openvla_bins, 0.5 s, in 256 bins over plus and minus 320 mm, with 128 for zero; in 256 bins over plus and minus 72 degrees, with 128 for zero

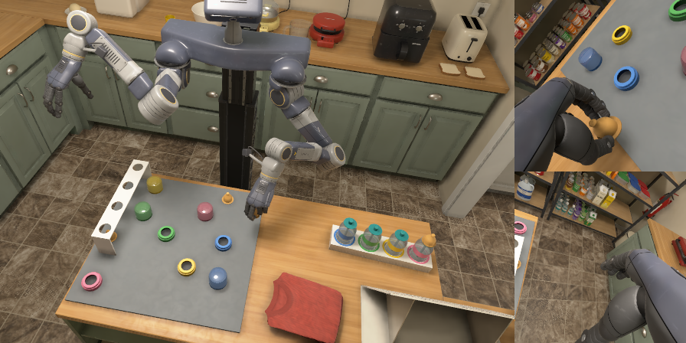R -559 -205 1109, -6 68 73, -57 58 -59, 96, tips 15 -12 123, 21 106 124, 4 106 125, -13 107 122, -28 104 102. L -10 137 1254, -6 68 73, 47 -62 63, 22, tips 15 -28 124, 24 -64 125, 6 -65 125, -10 -41 58, -21 -40 53. Base. Camera 1113, 7 -68 -73

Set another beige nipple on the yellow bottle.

128 128 128 128 128 128 255 128 128 128 128 128 128 128 128 128 128 128 128 128 128 128 171 121 110 128 123 123 56 128 129 128 128 128 128 128 127 128 128 128 129 128 128 130 128 128 128
